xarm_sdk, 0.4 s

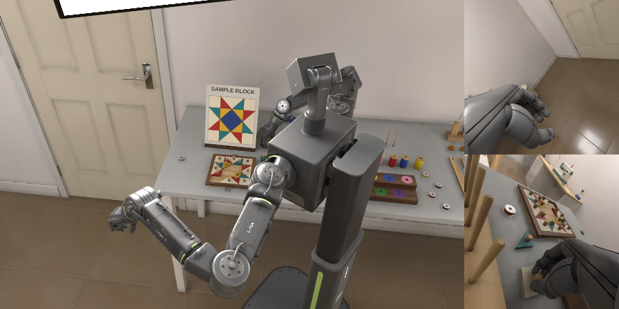R 409 -301 21, 0 0 -100, 34 94 0, 7, tips 12 29 105, 21 48 105, 6 50 105, -9 34 55, -18 33 50. L 360 519 248, 1 0 -100, -98 -21 -1, 17, tips 13 -25 104, 20 -54 105, 5 -54 105, -8 -33 56, -18 -33 50. Base. Camera -379 920 1200, 48 -59 -65, -78 -63 -1
right.set_servo_cartesian([409.2, -300.6, 21.2, -180.0, 0.3, 160.2])
right.set_gripper_position(73)
right.move_thumb(12.4, 29.4, 104.8)
right.move_index(20.6, 48.1, 105.2)
right.move_middle(5.7, 49.8, 105.4)
right.move_ring(-8.6, 33.8, 55.4)
right.move_little(-17.8, 32.8, 49.7)
left.set_servo_cartesian([360.0, 519.3, 247.7, -179.7, 0.0, -78.0])
left.set_gripper_position(179)
left.move_thumb(12.9, -24.6, 104.5)
left.move_index(19.5, -54.0, 105.4)
left.move_middle(5.2, -54.3, 105.3)
left.move_ring(-8.4, -33.3, 55.8)
left.move_little(-18.1, -32.7, 50.0)
base.move(0.0, 0.0, 0.0)

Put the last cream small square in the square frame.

right.set_servo_cartesian([409.1, -300.8, 21.1, -180.0, 0.3, 160.2])
right.set_gripper_position(0)
right.move_thumb(13.2, 38.0, 101.7)
right.move_index(19.5, 46.2, 104.5)
right.move_middle(4.8, 46.8, 104.7)
right.move_ring(-8.6, 33.8, 52.4)
right.move_little(-17.8, 32.8, 47.7)
left.set_servo_cartesian([360.0, 519.4, 247.7, -179.7, 0.0, -78.0])
left.move_thumb(12.7, -24.1, 104.5)
left.move_index(19.5, -54.6, 105.5)
left.move_ring(-8.5, -33.3, 55.8)
left.move_little(-17.7, -33.2, 49.7)
base.move(0.0, -0.2, 0.0)
